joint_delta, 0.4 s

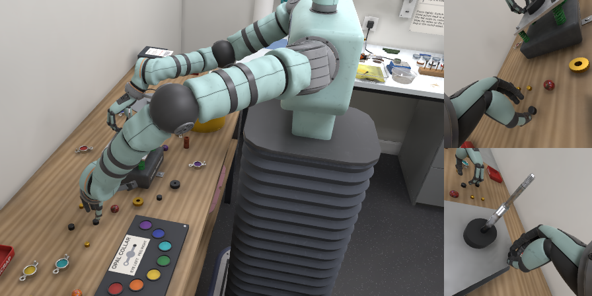R joints 53 12 -48 69 52 -70 40, 547 43 115, 0 0 -100, 82 57 0, 8, tips 12 27 104, 20 48 105, 5 48 105. L joints 75 59 -124 73 19 15 69, 512 339 42, 0 0 -100, -77 63 0, 27, tips 13 -19 104, 20 -59 105, 6 -59 105. Torso joints 343. Base. Camera 99 1081 822, 10 -82 -57, -98 -17 7

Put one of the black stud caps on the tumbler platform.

R500500500501500499501492t500501500i500500500m500500500 L466485522471500504485499t500500500i500500501m500500500 B500500500
